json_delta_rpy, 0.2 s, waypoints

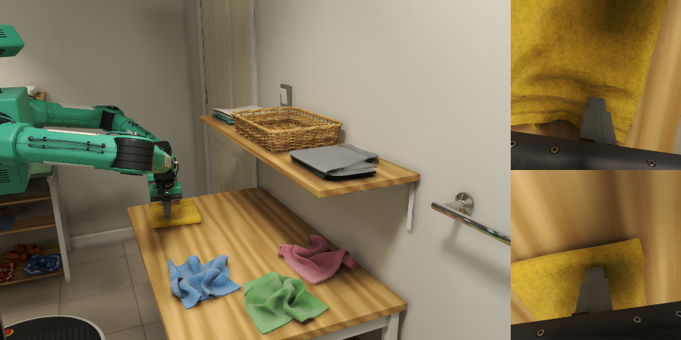R 562 -73 43, 2 14 -99, -99 12 -1, 0. L 574 63 40, -3 -14 -99, -99 12 1, 0. Base. Camera 329 -1589 679, 34 89 -30, 93 -36 -2

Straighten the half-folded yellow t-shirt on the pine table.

{"right": {"position": {"x": -0.5, "y": 1.4, "z": 0.7}, "rotation": {"roll": -0.2, "pitch": 0.2, "yaw": -0.3}}, "left": {"position": {"x": 0.2, "y": 0.1, "z": 0.6}, "rotation": {"roll": -0.1, "pitch": -0.2, "yaw": 0.3}}, "base": {"forward": -0.3, "left": 0.4, "turn_left": 0.0}}
